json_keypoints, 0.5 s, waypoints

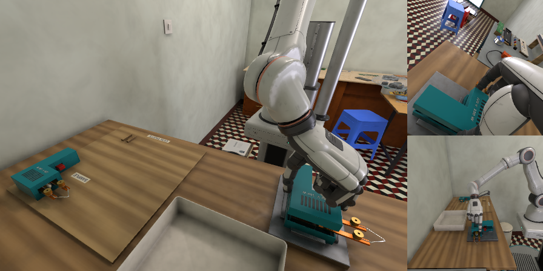R 519 212 87, -7 -1 -100, -14 99 0, 63, tips 21 9 177, 21 124 178, 9 64 89, -15 61 79, -31 59 72. Base. Camera 925 174 433, -71 -48 -51, -57 82 0
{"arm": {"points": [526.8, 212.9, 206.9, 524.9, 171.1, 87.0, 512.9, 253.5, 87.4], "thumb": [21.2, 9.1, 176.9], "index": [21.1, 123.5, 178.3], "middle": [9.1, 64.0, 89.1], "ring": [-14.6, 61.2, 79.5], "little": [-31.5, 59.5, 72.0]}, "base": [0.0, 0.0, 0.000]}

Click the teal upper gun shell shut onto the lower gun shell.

{"arm": {"points": [533.1, 213.7, 194.6, 524.6, 178.8, 75.1, 514.8, 246.3, 75.6], "thumb": [22.6, 41.4, 174.0], "index": [23.4, 91.7, 175.3], "middle": [9.2, 64.0, 89.0], "ring": [-14.9, 61.6, 79.3], "little": [-30.9, 59.4, 71.9]}, "base": [0.1, 0.0, 0.000]}
